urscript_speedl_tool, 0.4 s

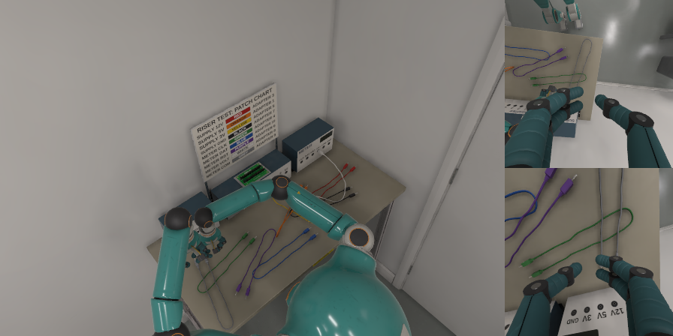R -255 1334 793, -2 100 2, -91 0 -42, 19, tips 0 -19 146, 12 18 146, -12 18 146. L -274 1083 612, -4 100 4, -74 -1 -67, 16, tips 0 18 146, 12 -16 146, -12 -16 146. Base. Camera 2305, -6 74 68, 100 8 0

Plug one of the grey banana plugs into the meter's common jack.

speedl(in_tool([-0.107, 0.057, 0.086, 0.00, 0.00, 0.00]), a=5) # right
rq_move(211) # right
set_thumb([0.000, 0.000, 0.000]) # right
set_index([0.000, 0.000, 0.000]) # right
set_middle([0.000, 0.000, 0.000]) # right
speedl(in_tool([0.000, 0.000, 0.000, 0.00, 0.00, 0.00]), a=5) # left
rq_move(222) # left
set_thumb([0.000, 0.000, 0.000]) # left
set_index([0.000, 0.000, 0.000]) # left
set_middle([0.000, 0.000, 0.000]) # left
set_base([0.000, 0.000, 0.000])
